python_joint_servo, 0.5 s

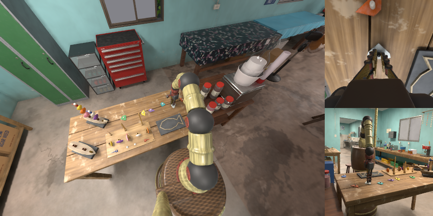R joints 9 54 23 65 0 37 67, 723 -107 34, 0 0 -100, -97 -24 0, 12. Torso joints 346. Base. Camera 51 174 1025, 54 -13 -83, -23 -97 0
arm.servo_j([0.155, 0.944, 0.399, 1.143, 0.007, 0.646, 1.165])
arm.gripper.move(0.012)
torso.move(0.346)
base.move(0.000, 0.000, 0.000)

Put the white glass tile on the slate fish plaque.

arm.servo_j([0.154, 0.917, 0.399, 1.160, 0.006, 0.657, 1.162])
arm.gripper.move(0.000)
